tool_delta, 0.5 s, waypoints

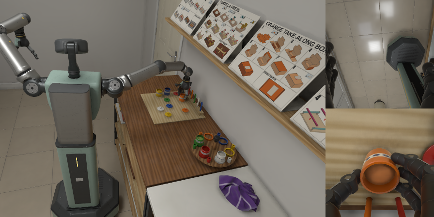R 300 1042 1680, -1 100 1, -41 -2 91, 49, tips 0 -33 145, 23 25 147, 0 33 146, -23 22 146. L -923 785 1587, 0 100 0, 99 0 15, 126, tips 0 76 145, 23 -74 147, 0 -74 147, -23 -74 147. Base. Camera 1104, 7 58 81, 99 -12 0

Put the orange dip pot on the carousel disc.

R510418455500500500485t500516496i500490498m500492498r500492498 L499499500500500500500 B500500500
